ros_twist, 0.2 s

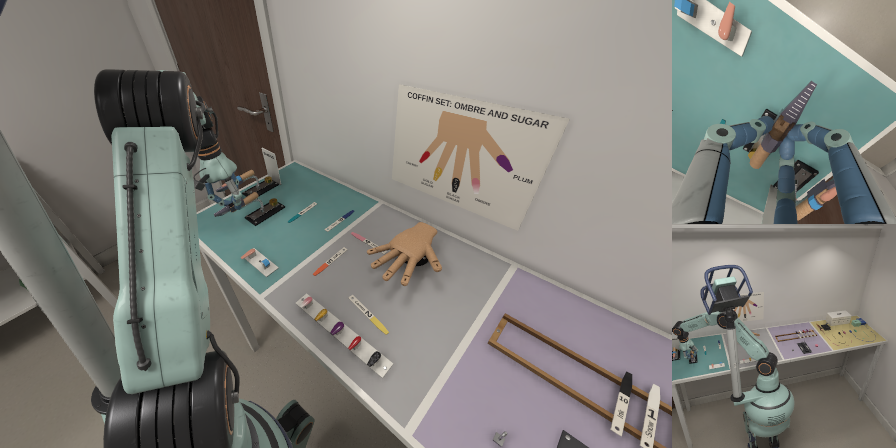R 291 468 941, 4 -12 -99, -3 99 -12, 14, tips 0 -22 147, 7 9 143, -8 9 142. Base. Camera 22 -243 1449, 51 55 -66, 69 -72 -6

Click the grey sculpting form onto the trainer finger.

twist: {linear: {x: -0.001, y: -0.001, z: -0.033}, angular: {x: 0.00, y: 0.00, z: 0.00}}
gripper: {position: 0.000}
thumb: {thumb_x: 0.000, thumb_y: 0.000, thumb_z: 0.000}
index: {index_x: 0.000, index_y: -0.006, index_z: -0.003}
middle: {middle_x: 0.000, middle_y: 0.000, middle_z: 0.000}
cmd_vel: {linear: {x: 0.000, y: 0.000}, angular: {z: 0.00}}
